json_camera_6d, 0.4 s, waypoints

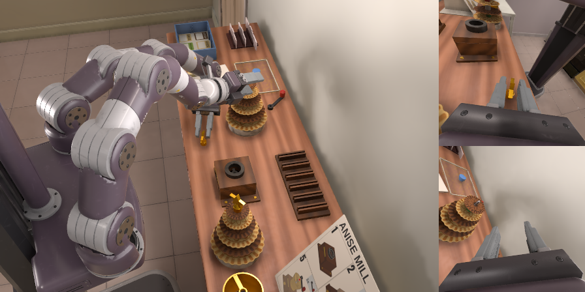R 97 -182 1216, 75 -22 63, 47 -49 -73, 52. L -55 -41 1390, -10 97 -23, -99 -8 11, 26. Base. Camera 1035, -3 -68 -73
{"right": {"position": [0.097, -0.182, 1.216], "rotation": [-0.471, -0.841, 0.265, 0.470, -0.494, -0.732], "gripper": 0.052}, "left": {"position": [-0.055, -0.041, 1.390], "rotation": [-0.093, -0.235, -0.968, -0.991, -0.077, 0.113], "gripper": 0.026}, "base": [0.000, 0.000, 0.000]}

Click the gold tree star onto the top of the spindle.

{"right": {"position": [0.097, -0.182, 1.216], "rotation": [-0.471, -0.841, 0.265, 0.470, -0.494, -0.732], "gripper": 0.052}, "left": {"position": [-0.054, -0.037, 1.393], "rotation": [-0.092, -0.233, -0.968, -0.991, -0.075, 0.112], "gripper": 0.026}, "base": [0.000, 0.000, 0.000]}
